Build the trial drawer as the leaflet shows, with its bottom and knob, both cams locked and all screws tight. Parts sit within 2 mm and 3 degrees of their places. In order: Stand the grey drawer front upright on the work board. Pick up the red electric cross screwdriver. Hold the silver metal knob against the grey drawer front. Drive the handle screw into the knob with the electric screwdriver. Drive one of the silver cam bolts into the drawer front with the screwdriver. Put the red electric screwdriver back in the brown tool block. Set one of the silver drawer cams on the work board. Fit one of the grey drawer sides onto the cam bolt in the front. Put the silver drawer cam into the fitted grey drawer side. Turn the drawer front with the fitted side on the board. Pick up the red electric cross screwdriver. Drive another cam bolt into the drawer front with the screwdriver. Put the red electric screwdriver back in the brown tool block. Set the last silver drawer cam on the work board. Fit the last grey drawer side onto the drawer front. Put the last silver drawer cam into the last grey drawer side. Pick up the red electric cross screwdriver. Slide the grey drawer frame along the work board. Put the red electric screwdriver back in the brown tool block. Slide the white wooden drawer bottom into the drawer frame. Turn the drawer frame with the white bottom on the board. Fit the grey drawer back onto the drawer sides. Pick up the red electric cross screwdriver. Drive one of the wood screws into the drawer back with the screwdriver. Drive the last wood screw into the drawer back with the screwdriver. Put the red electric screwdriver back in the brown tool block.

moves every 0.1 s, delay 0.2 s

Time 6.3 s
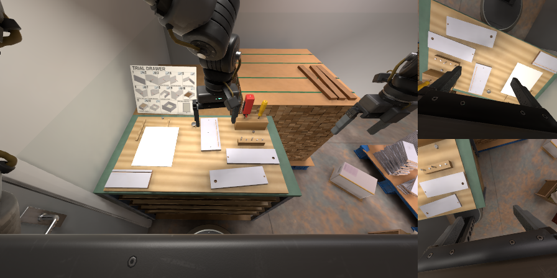C552 R620588324500600500600500500110e639498268 L506587334500600500403500477110e457485301 E500552

L467511511500458500500e465515520
L468511510500458500500
L468511510500458500500
L468511510500458500500
L468510510500458500500
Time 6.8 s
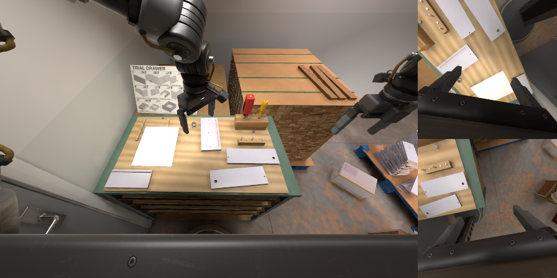C552 R620588324500600500600500500110e639498268 L491592339500600500440500420110e442491309 E500552

L467510510500458500500
L468510511500458501500
L468511510500459501500
L468511511500458500500e470518508
L468511510500458500500e468519508
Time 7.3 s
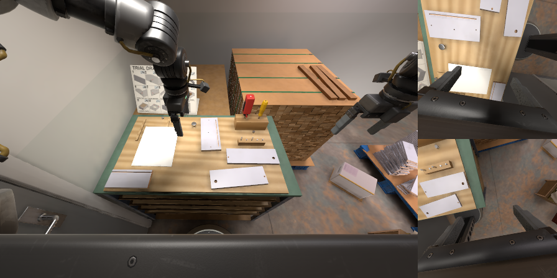C552 R620588324500600500600500500110e640498268 L476597344500600500505500400110e429497313 E500552

L468510510500458500500
L468510510500459501500
L467511510500458500500
L468511511501458500500
L467511511500458500500
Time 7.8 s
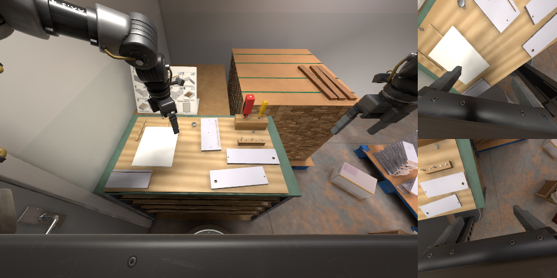C552 R620588324500600500600500500110e640498268 L461602349500600500567500426110e415505316 E500552

L468510511500458501500
L468510510500459500500e480512498
L473509509500465500500
L478507507500472500500
L488504504500483501500
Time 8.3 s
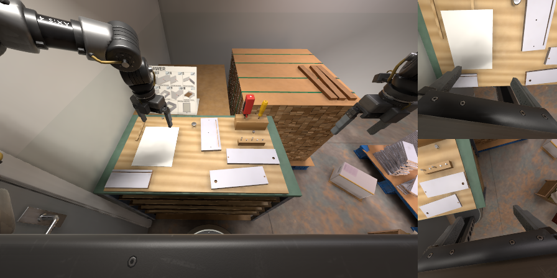C552 R620588324500600500600500500110e640498268 L446607354501600500599499484110e404512315 E500552

hold
L500500500
hold
hold
hold
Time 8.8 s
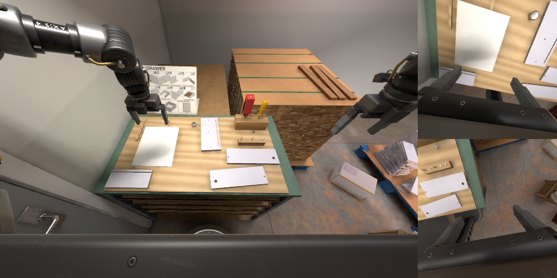C552 R620588324500600500600500500110e639498268 L443608355500600500600500499110e402513315 E500552

R501499499
R503499499501499501500
R506499498502498502500
R508499497503497503500
R511500495503496504500e511506484
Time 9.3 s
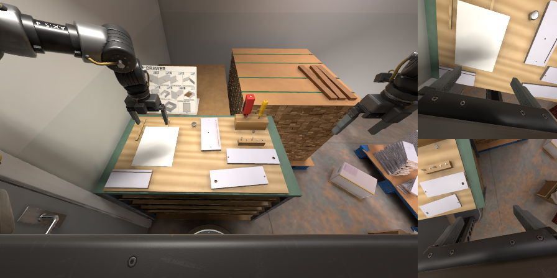C552 R622587324499600501600501501110e641499266 L443608355500600500600500499110e403513315 E500552

R512500495504495505500e512507480
R512501495505493505500e514510477
R512502495507492506500e517515474
R512504494508491507500e518519473
R511506494508490508500e519523472
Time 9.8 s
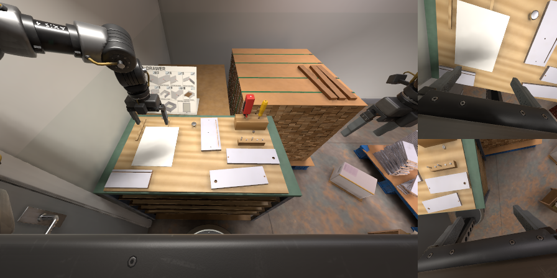C552 R627588322490599508599509511110e647503257 L443608355500600500600500499110e402513315 E500552

R508508495509488508500e519528473
R505511497511486509500e519533474
R501514499512485509500e519537475
R496517501513483509500e518542479
R490519504514481509500
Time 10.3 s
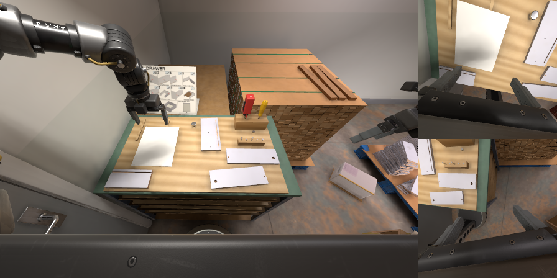C552 R630592320474594520593519533110e656517244 L443608355500600500600500499110e402513315 E500552

R483522507515480510500
R476525510516479511500e511555496 L500500500
R467528512516478511500e509560503
R457529515516476510500
R448529517515475509500e500558524
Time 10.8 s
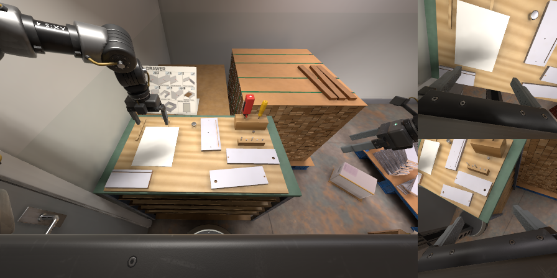C552 R622603323450582529573521566110e662541240 L443608355500600500600500499110e402513315 E500552

R440527518515473509500e495554533
R431523519516471509500e490551542
R425518518517469507500e485543548
R421513516518468506500e481533555
R419507514519466504500e476523560
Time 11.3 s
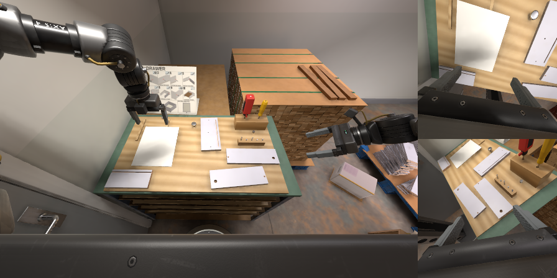C552 R593615331428566520533507594110e659566256 L443608355500600500600500499110e402513315 E500552

R421502511519466502500e472513563
R424499507520466500500e468505564
R430499503520465497500e465495562
R439499501520466495500e463485560
R450500500519468492500e462475557
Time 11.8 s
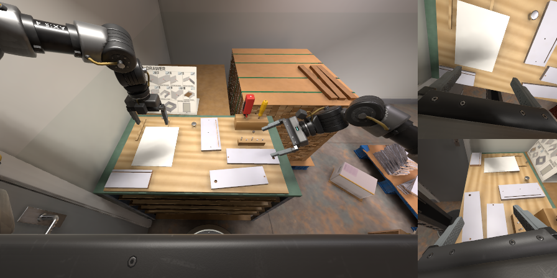C552 R556617336421561496478477595110e646572286 L443608355500600500600500499110e402513315 E500552

R462501501518471490500e463468550
R473502502518472488500e464463542
R483502504517474486500e464459538
R493502507516476484500e466456532
R500501510515478483500e465454526
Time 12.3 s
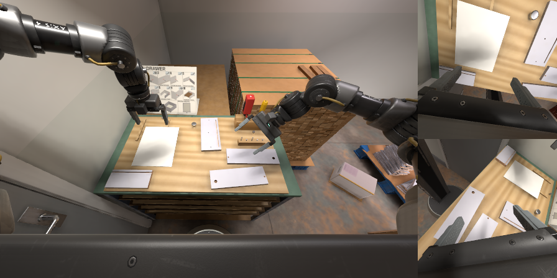C552 R538618337441579481429461558110e628558309 L443609355500600500600500499110e402513315 E500552

R506499513514480483500e468453520
R511496514513482484500e468456515
R515494516512483483500e471456511
R518491516512485484500e471458507
R519490517511487485500e473461504
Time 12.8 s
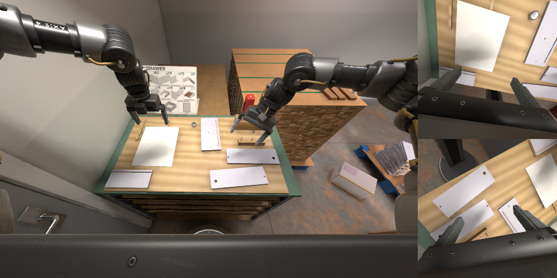C552 R542617343468593485408472527110e613537318 L443608355500600500600500499110e402513315 E500552

R519489516509489486500e478466501
R518488515508490487500e479470500
R517488513507492488500e482474499
R515488511506493490500e485478498
R512490509504495492500e488483498
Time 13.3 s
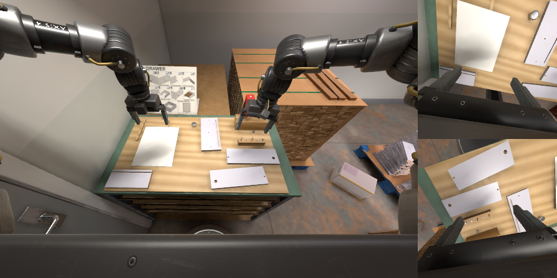C552 R551611351493600496400493506110e603521318 L443608355500600500600500499110e402513315 E500552

R509493507503497494500e491488498
R506495505502498497500e495493499
hold
hold
hold
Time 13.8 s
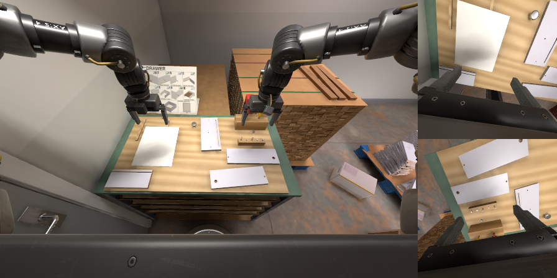C552 R554608354500600500400500501110e599515318 L443608355500600500600500499110e403513315 E500552

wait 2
R500499500 L500499500
Re499501498 Le499502497
Re499503496 Le500505496
Re499506495 Le500507494
Re499507495 Le500506494
Re499507496 Le500506495
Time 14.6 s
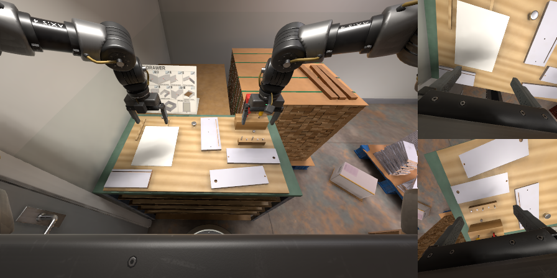C552 R554605354499600500400499501110e599513317 L443604355500600500600500499110e402511314 E500552

R500500499e499505497 L500500499e500505496
Re499503498
R500500500500500499500
hold
hold
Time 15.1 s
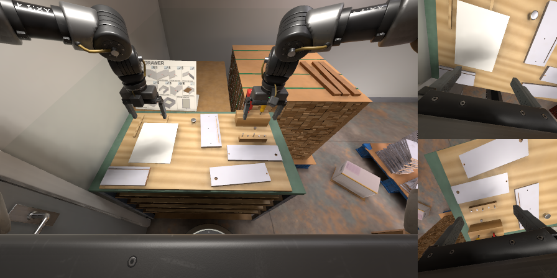C552 R554599354500600500400500501110e599510315 L443599355500600500600500499110e403508312 E500552

hold
R498506503500511500500 L506506503500490498460
R497512506500522500500 L512511506500479496460
R495518510500533500500 L518517510500469495460
R493521513500538500500 L520520512499464494460
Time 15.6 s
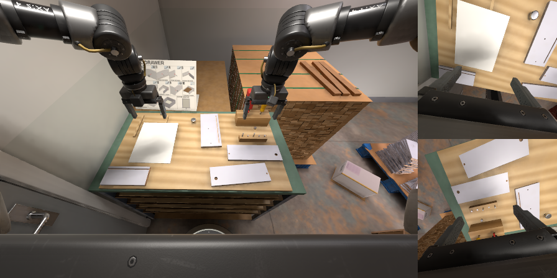C552 R554601355500600500401500514110e598511317 L445601356502600500599498511092e403510314 E500552

R492522514500541500500 L522521512498461494460
R492522513500541500500 L522521511498460493473
R492521512500541500500 L522520511497460494500e505523511
R492521512500541500500 L522520511496461493500e505523510
R493521513500542500500 L522519512495461493500
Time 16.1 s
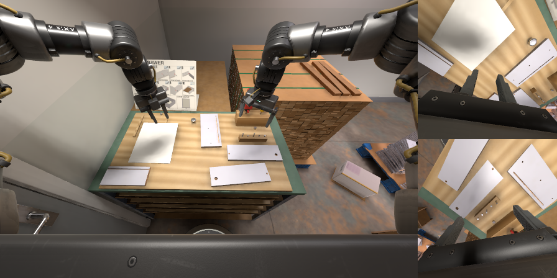C552 R551610360500600499425501566110e594522322 L454610360510599501578491562036e404522319 E500552

R493522513500541500500 L521520511495461493500
R493522513500541500500 L522519511494461494500
R492522513500541500500e486517507 L521519510493461494500
R492522513500542500500e484513506 L521519510492461493500
R493521513500542500500e484515506 L520519510491461493500
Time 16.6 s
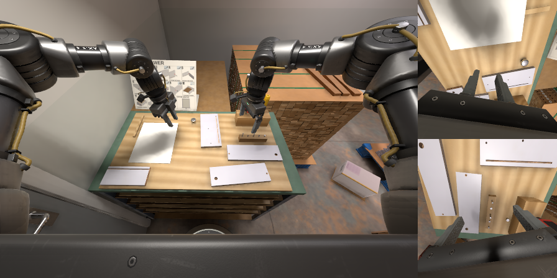C552 R547620366499600499482501598110e588533326 L464619366520598502525493597036e408534324 E500552

R492521513500542500500e486522506 L521519511490462493500
R492521513500541500500e488524505 L521519511490462494500
R493522513500541500500e486525505 L521519510489463494500
R493522513500541500500e486524505 L520518510489463494500
R492521513500541500500e482523504 L520517510488463494500
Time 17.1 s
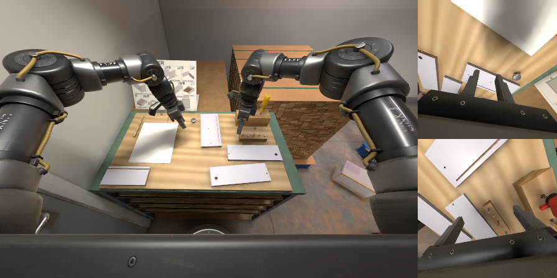C552 R543630372499600499549501587110e581542329 L474628371529596502463509592036e413546327 E500552

R492522513500540500500e480519504 L519518509487463494500
R492521513500541500500e479520503 L519518510486462494500
R493521513500540500500e478520501 L519518510486463494500
R494518511500535500500 L519518510486463495500
R495514509500528500500 L519516509485465495500
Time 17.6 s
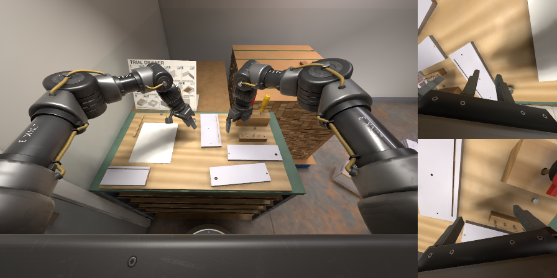C552 R540642379498600499595502531110e571552330 L484637376537593502417533544036e420558329 E500552

R497509504500517500500 L517515508487469495500
R499503502 L513512506490475496500
L507507504494485498500
hold
L501499500
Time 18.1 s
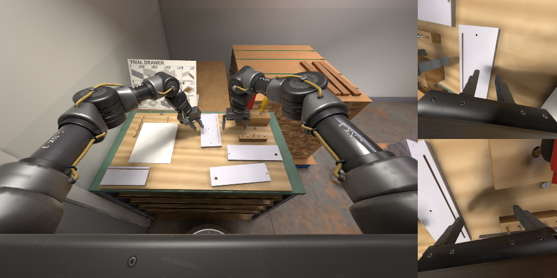C552 R538646382498600499600502505110e566557330 L491644379542591502409542498036e427567329 E500552

hold
hold
R500509499 L500508499
R499518499 L501515499
R497524499 L502522498
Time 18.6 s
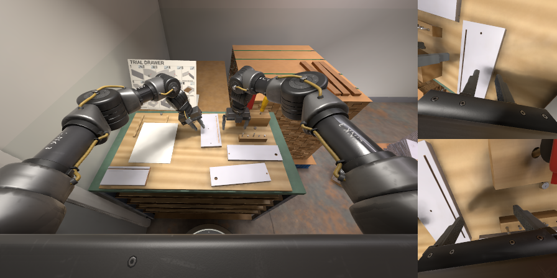C552 R538646382498600500600502505110e566558330 L491644380543590502410543495036e428568329 E500552

R495520500 L503520499501501500500
R492513499 L505514499
R491505499501500500500 L507507499
R493500499 L510502500
R496499499 L513501500
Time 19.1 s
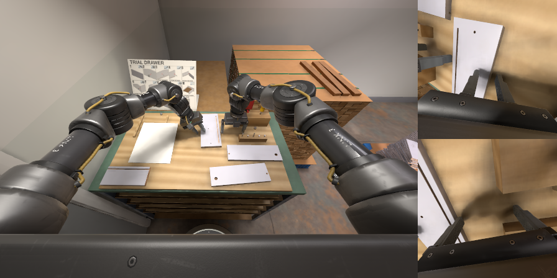C552 R536655381498600499600502505110e561564329 L493652379543590502410543496036e431572328 E500552

L515500501
R497500499 L515500501
L513499501500500499500
R493501499
L509498499500500499500
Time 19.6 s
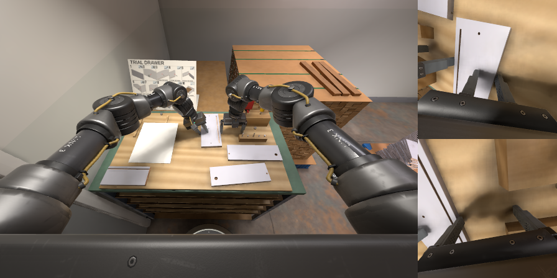C552 R536654381499600500600501504108e562563330 L497653380541591503409541496038e436572328 E500552

L509496499500500500500
R492501499 L509493499500501502500
L509489500500501504500
L510487500500501505500
L510485500500500507494
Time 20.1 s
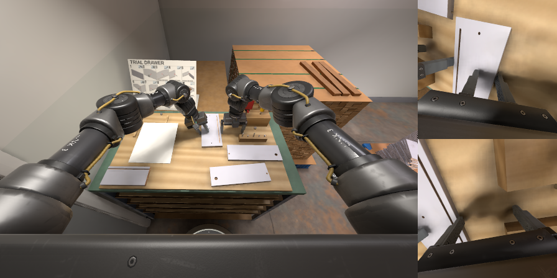C552 R536654381500600500600500505108e561563330 L497652379536593502407536495038e440570329 E500552

L509484500500500508500
R492502499 L509482500500500508489
L510482499500501506500
R491502499 L512482499500501504493
R491503499 L512483500500500499500e507486501
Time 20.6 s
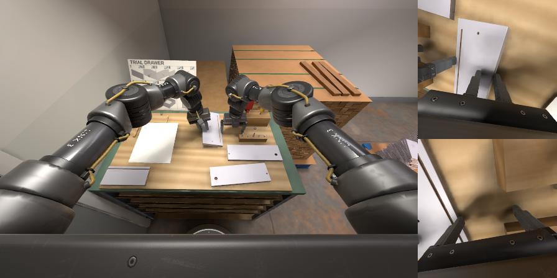C552 R536654382500600500600500504108e561564330 L497645380522598502402522495028e451562329 E500552

L514484500500500495493
L514486500500500490500
R491502499 L515488500500501487500
L516490501501501485500
L518490501501501484500
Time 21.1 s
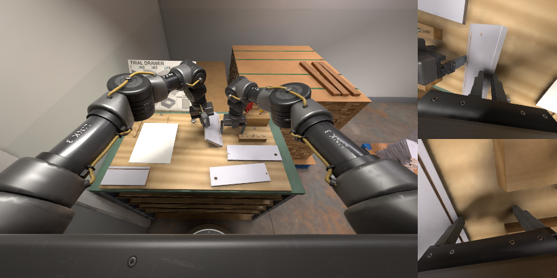C552 R536656382500600501600500504108e560565330 L501635380526597502404526495017e448557330 E500552

R492501500 L519492501501500485500
R493500500 L519493501500500487500
R494500500 L519495501500500490500
R496500500 L518497501500500494500
L517499501
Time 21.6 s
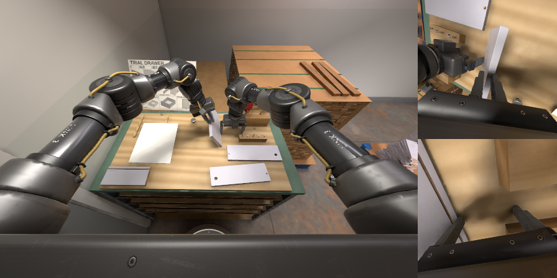C552 R536656382500600501600500504109e560565330 L508630380543590502410543496016e441559331 E500552

R498498500 L515500501
R501497500 L512502501
R506495500 L509502501500500501500
R514490501 L508503501500500502500
R522487501 L509503501500500503500
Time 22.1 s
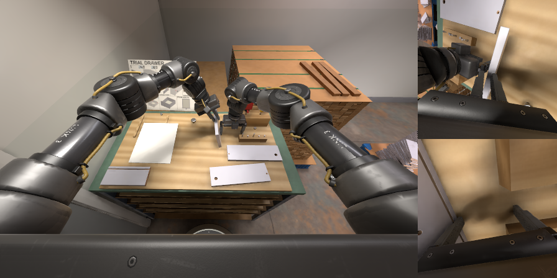C552 R536656381499600500600501505110e562564330 L514628380546589502412546496015e446558330 E500552

R524488502 L510503501500500503500
R522492501 L510503501501500503500
R515496501 L508504501
R509497500 L504504501
R504499500 L501504501
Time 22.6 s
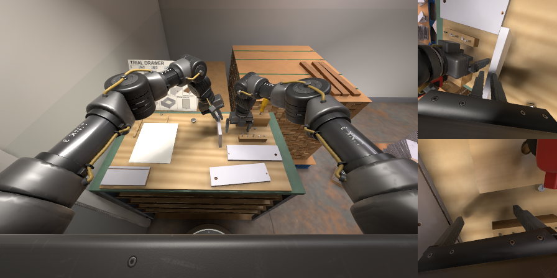C552 R545651381498600500600502505110e572561330 L518627381543590502410543496015e453556330 E500552

hold
R501501501
L501504501
hold
hold
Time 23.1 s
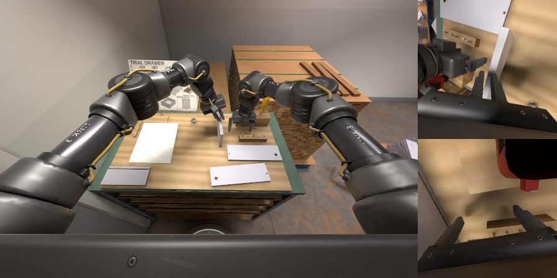C552 R547651381498600500600502505110e574560330 L519627381543590503410543496015e454556329 E500552

hold
R500501501
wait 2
R501485500500499500500
R502469498500497500500e513474501
R511457490500487500500e529458498
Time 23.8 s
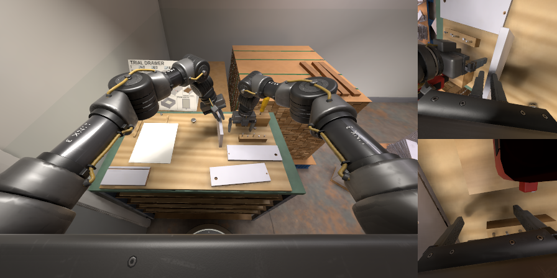C552 R547650381498600500600502506110e574560330 L519627381543590503410543496015e455556329 E500552

R520459479500475500500e543457494
R530465471500465499500e550460489
R533471468500460500500
R534477467499458499500
R533477467499457500500
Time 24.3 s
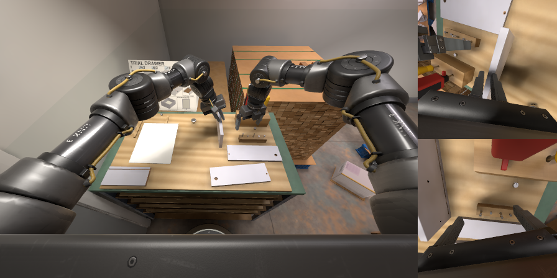C552 R556631372499600501590501544110e593541327 L519627381543590503410543496015e454556330 E500552

R533477467499457499500
R534477467500457500500e540474476
R534477468500457500500e537474474
R533478468500459500500
R529481472499464499500
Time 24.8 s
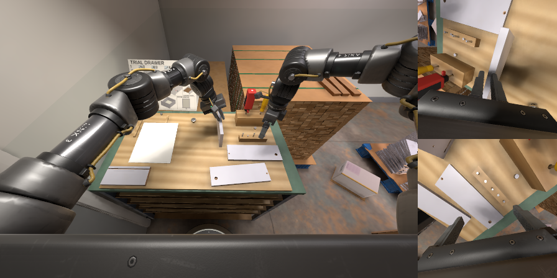C552 R573619354499600501534500594110e613529316 L519627381543590503410543496015e454556329 E500552

R523486478499471499500
R513492488499483499500
R505497496500493500500
hold
hold
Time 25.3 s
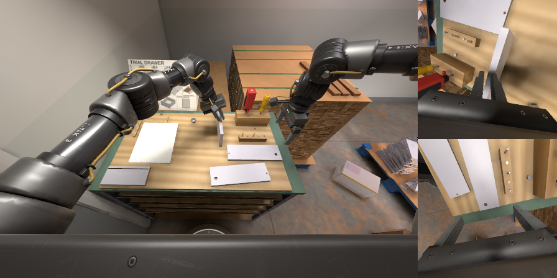C552 R581614347500600500501500600110e623523308 L519627381542590503410543496015e454556330 E500552

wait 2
L500499501
L500493501500500500527
L499480500501502501500
L497470500502505501500
L496475499508515504500
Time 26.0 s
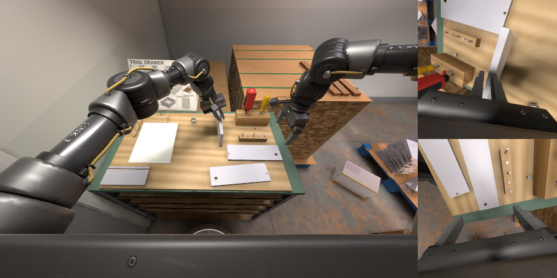C552 R581614346500600500501500600110e623523307 L519622380542591503409542498023e454554329 E500552

L497488499513526506500
L499499499516533508500e506483498
L499501501516535508500
L499502501516535509500
L498501500516536509500
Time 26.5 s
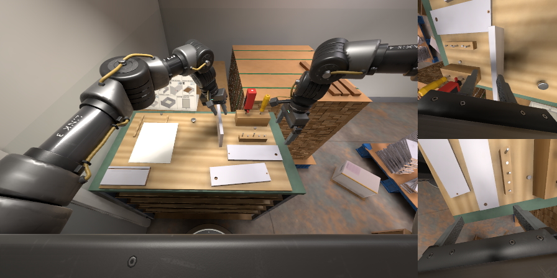C552 R581614347500600500501500600110e623523308 L518618380535594505413530540042e455546329 E500552

L498500500516535509500
L498500500515535509500
L499501501514535510500
L499501501513536511500
L499501501513536511500
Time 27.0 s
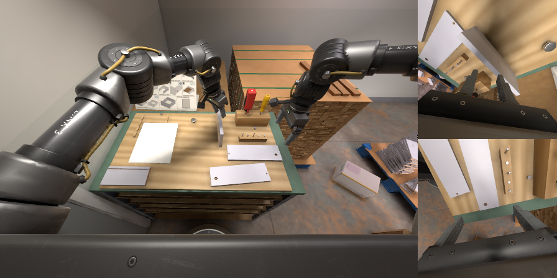C552 R581614347500600500501500600110e623524308 L517619381526596511449503586042e458540328 E500552

L499500501512536511500
L498500500511535511500
L498500500511536512500
L498500500511536512500
L499500501510536513500
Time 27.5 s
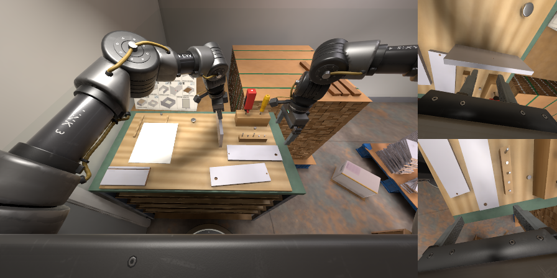C552 R581614347500600500501500600110e623524308 L517619381516597518507481598042e462535326 E500552

L499500501510535514500e510495496
L499500501509535514500e509499497
L499501500508536514500e507501498
L499500501508536515500e506501498
L499500501508536516500e506501498
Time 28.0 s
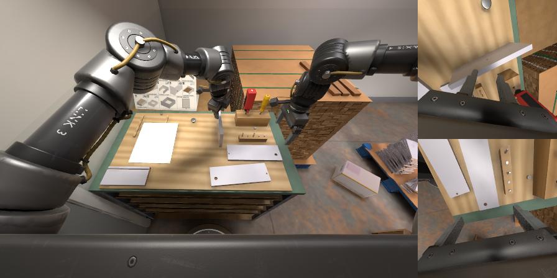C552 R581614347500600500501500600110e623523308 L516619382508596526564475573042e466532324 E500552

L499500501507535516500e506501498
L499501500506535516500e506500498
L500502500506534516500
L503505497505528513500e506503499
L506509494504519509500e505507500
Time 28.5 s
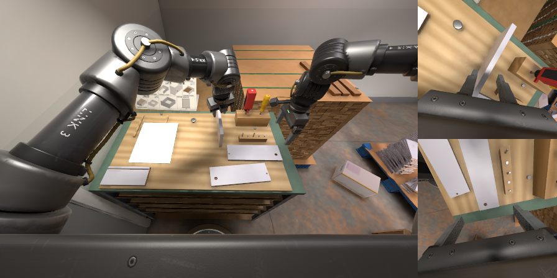C552 R581614347500600500501500600110e623523308 L516619382501594534597491522042e469532323 E500552

L505508494502509505500e502510501
L503504497501504502500e502504500
hold
hold
hold
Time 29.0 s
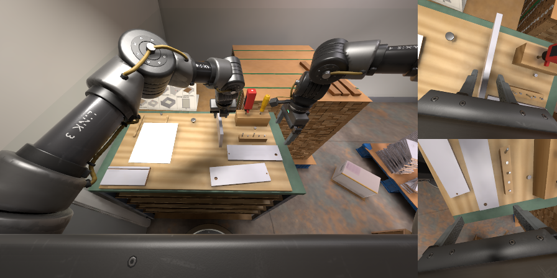C552 R581614347500600500501500600110e623523308 L518622380499593538600500504042e471535323 E500552

L500513500
L500526500
L500536499e501531504
L500533500e501529503
L500528500e501526502
L500519500e500518501
